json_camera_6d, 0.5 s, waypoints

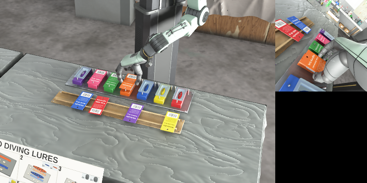R -41 -55 1772, -5 78 63, -95 -24 22, 56, tips 19 18 149, 31 93 150, 8 93 150, -14 49 76. Base. Camera 1113, 2 -78 -62
{"arm": {"position": [-0.041, -0.055, 1.772], "rotation": [-0.322, 0.583, -0.745, -0.945, -0.241, 0.220], "gripper": 0.056, "thumb": [0.019, 0.018, 0.149], "index": [0.031, 0.093, 0.150], "middle": [0.008, 0.093, 0.150], "ring": [-0.014, 0.049, 0.076]}, "base": [0.000, 0.000, 0.000]}

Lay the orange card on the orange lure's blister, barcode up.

{"arm": {"position": [-0.042, -0.048, 1.777], "rotation": [-0.309, 0.586, -0.749, -0.950, -0.233, 0.209], "gripper": 0.052, "thumb": [0.019, 0.021, 0.148], "index": [0.030, 0.091, 0.150], "middle": [0.008, 0.091, 0.150], "ring": [-0.014, 0.049, 0.077]}, "base": [0.000, 0.000, 0.000]}
